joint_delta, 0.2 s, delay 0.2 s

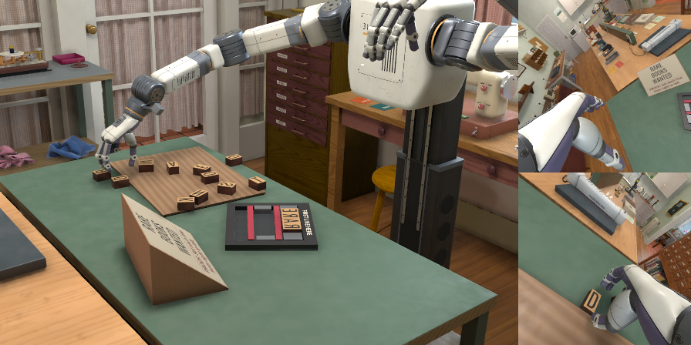R joints 58 56 -70 68 63 -42 22, 660 -453 63, 0 0 -100, 100 -8 0, 52, tips 15 13 124, 24 80 125, 7 80 125, -10 40 66, -21 39 59. L joints 115 70 -72 108 88 -98 37, 477 346 500, 0 0 -100, -100 0 0, 96, tips 15 12 123, 21 -106 124, 4 -106 125, -13 -107 122, -28 -104 102. Torso joints 798. Base. Camera 1408 1172 744, -56 -74 -37, -80 60 1

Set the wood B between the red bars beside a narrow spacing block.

R517444550275697508162500t500500500i500500500m500500499r500499500l500500500 L500500500500500500500500 B500500500
